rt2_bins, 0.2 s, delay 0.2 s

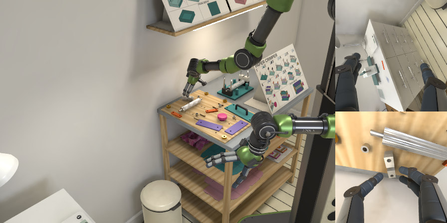R 408 -671 66, 29 -18 -94, 54 84 0, 34, tips 0 -26 146, 12 25 147, -12 25 147. L 417 191 197, 76 -7 -65, -64 6 -76, 126, tips 0 75 145, 12 -74 147, -12 -74 147. Base. Camera 657 1027 996, -6 -85 -52, -99 10 -6

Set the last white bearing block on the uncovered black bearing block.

0 128 127 121 128 128 135 186 128 128 128 128 128 128 128 128 128 128 128 128 128 128 128 0 128 128 128 128 128 128 128 128 128 128 128 128
